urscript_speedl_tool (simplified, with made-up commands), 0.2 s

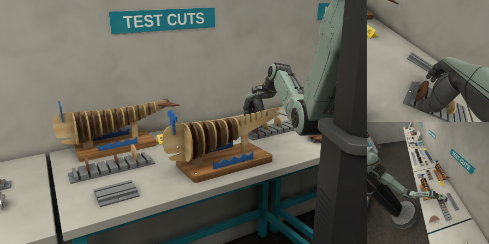R 285 432 1308, -3 100 6, -32 -7 94, 68, tips 19 13 148, 27 101 150, 5 100 149, -16 101 146. Base. Camera 1307, -2 31 95, 100 5 0

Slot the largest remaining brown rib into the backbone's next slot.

speedl(in_tool([0.000, -0.002, 0.055, 0.00, 0.00, 0.00]), a=5)
rq_move(146)
set_thumb([0.000, 0.035, 0.000])
set_index([0.000, -0.033, 0.000])
set_middle([0.000, -0.038, 0.000])
set_ring([0.000, -0.038, 0.000])
set_base([0.000, 0.000, 0.00])
